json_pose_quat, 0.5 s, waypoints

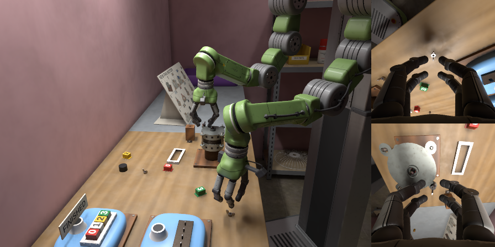R 467 -100 148, 1 -12 -99, 92 -38 5, 28, tips 18 -22 147, 18 22 146, -18 21 147, -18 -21 146. L 508 281 62, 6 -8 -99, 80 60 0, 20, tips 18 18 147, 18 -18 147, -18 -18 146, -18 18 146. Base. Camera 768 906 563, -20 -91 -37, -97 23 -4
{"right": {"position": [0.467, -0.100, 0.148], "rotation": [0.052, 0.830, 0.555, -0.029], "gripper": 0.028, "thumb": [0.018, -0.022, 0.147], "index": [0.018, 0.022, 0.146], "middle": [-0.018, 0.021, 0.147], "ring": [-0.018, -0.021, 0.146]}, "left": {"position": [0.508, 0.281, 0.062], "rotation": [0.046, 0.445, 0.894, -0.022], "gripper": 0.020, "thumb": [0.018, 0.018, 0.147], "index": [0.018, -0.018, 0.147], "middle": [-0.018, -0.018, 0.146], "ring": [-0.018, 0.018, 0.146]}, "base": [0.000, 0.000, 0.000]}

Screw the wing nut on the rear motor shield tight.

{"right": {"position": [0.474, -0.098, 0.150], "rotation": [0.057, 0.374, 0.926, -0.001], "gripper": 0.027, "thumb": [0.018, -0.021, 0.146], "index": [0.018, 0.021, 0.146], "middle": [-0.018, 0.020, 0.146], "ring": [-0.018, -0.020, 0.146]}, "left": {"position": [0.508, 0.281, 0.063]}}
